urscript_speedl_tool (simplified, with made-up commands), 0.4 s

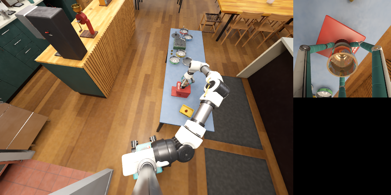R 402 929 639, 0 100 0, -98 0 22, 53, tips 0 -33 198, 28 17 199, -28 17 199. Base. Camera 1087, 0 89 46, 100 1 0

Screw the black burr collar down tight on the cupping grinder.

speedl(in_tool([0.002, 0.000, 0.000, 0.01, 0.00, 0.64]), a=5)
rq_move(199)
set_thumb([0.000, 0.000, 0.000])
set_index([0.000, 0.000, 0.000])
set_middle([0.000, 0.000, 0.000])
set_base([0.000, 0.000, 0.000])
